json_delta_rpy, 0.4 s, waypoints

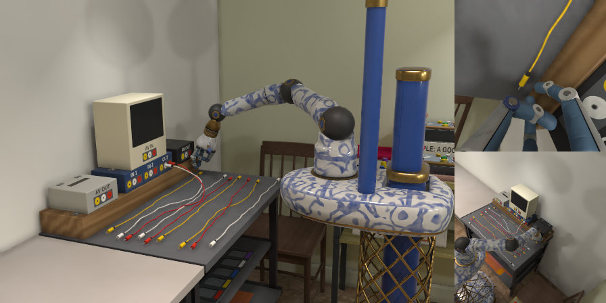R 679 -230 41, 36 0 -93, 93 1 36, 26, tips 0 29 102, 15 9 146, -15 9 146. Base. Camera -211 1549 608, 38 -89 -25, -92 -39 -2

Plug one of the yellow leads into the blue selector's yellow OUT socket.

{"arm": {"position": {"x": -0.7, "y": 3.9, "z": -26.6}, "rotation": {"roll": -0.1, "pitch": 0.0, "yaw": 0.0}, "thumb": {"thumb_x": 0.0, "thumb_y": -0.1, "thumb_z": 0.1}, "index": {"index_x": 0.0, "index_y": 0.3, "index_z": 0.1}, "middle": {"middle_x": -0.1, "middle_y": 0.1, "middle_z": 0.0}}, "base": {"forward": 0.0, "left": 0.1, "turn_left": 0.0}}
